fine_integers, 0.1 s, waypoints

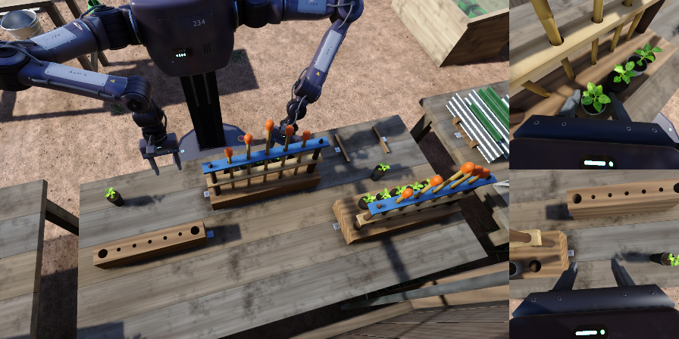R 430 -167 932, 34 0 -94, 0 -100 0, 63. L 433 210 828, 47 -47 -75, -71 -71 0, 52. Base. Camera 944 -15 1780, -46 13 -88, 26 97 1
42957,-16718,93160,-30922,19,-5497,6350,43325,21002,82751,25014,-10324,9541,5212,0,0,0

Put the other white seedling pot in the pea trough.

42974,-16671,93173,-30922,17,-5495,6349,43321,21010,82813,25056,-10205,9651,5249,-9,11,-1
